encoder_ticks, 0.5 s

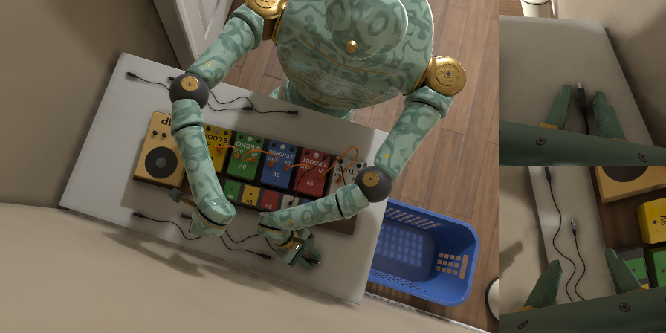R joints 120 18 -96 60 136 -131 -11, 655 -201 978, 5 -29 -96, -99 -14 -1, 58. L joints 102 -6 -119 48 111 -127 -3, 656 155 815, 22 78 -59, 97 -26 1, 31. Torso joints 195. Base. Camera 647 -59 1944, -16 -7 -98, -39 92 0
3409,2250,951,2726,3592,555,1925,58,3213,1984,698,2600,3310,599,2009,31,195,0,0,2048

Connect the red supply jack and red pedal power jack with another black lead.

3409,2250,951,2726,3592,555,1925,58,3213,1985,699,2598,3307,601,2006,0,195,0,0,2048
